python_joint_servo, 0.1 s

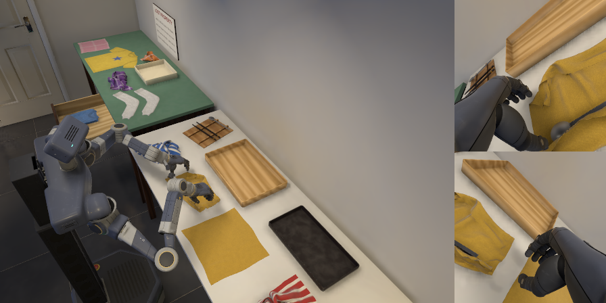R joints 50 69 -68 108 49 -83 35, 527 -181 933, 9 2 -100, 98 18 9, 31, tips 15 24 124, 21 70 125, 4 69 125, -12 70 122, -27 72 109. L joints 35 77 -90 104 37 -82 76, 534 108 862, 9 1 -100, -99 -10 -9, 79, tips 15 1 124, 21 -91 125, 4 -95 125, -12 -94 122, -28 -94 107. Torso joints 486. Base. Camera 109 -1141 2159, 38 65 -66, 86 -50 0
right.servo_j([0.881, 1.205, -1.183, 1.891, 0.861, -1.441, 0.619])
right.gripper.move(0.031)
right.move_thumb(0.015, 0.024, 0.124)
right.move_index(0.021, 0.070, 0.125)
right.move_middle(0.004, 0.069, 0.125)
right.move_ring(-0.012, 0.070, 0.122)
right.move_little(-0.027, 0.072, 0.109)
left.servo_j([0.618, 1.340, -1.565, 1.816, 0.641, -1.430, 1.322])
left.gripper.move(0.079)
left.move_thumb(0.015, 0.001, 0.124)
left.move_index(0.021, -0.091, 0.125)
left.move_middle(0.004, -0.095, 0.125)
left.move_ring(-0.012, -0.094, 0.122)
left.move_little(-0.028, -0.094, 0.107)
torso.move(0.486)
base.move(0.000, 0.000, 0.000)

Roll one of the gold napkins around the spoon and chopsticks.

right.move_thumb(0.015, 0.023, 0.124)
right.move_little(-0.028, 0.072, 0.109)
left.servo_j([0.587, 1.334, -1.560, 1.794, 0.626, -1.470, 1.366])
left.gripper.move(0.057)
left.move_thumb(0.015, -0.011, 0.124)
left.move_index(0.021, -0.079, 0.125)
left.move_middle(0.004, -0.082, 0.125)
left.move_ring(-0.012, -0.082, 0.122)
left.move_little(-0.027, -0.079, 0.109)
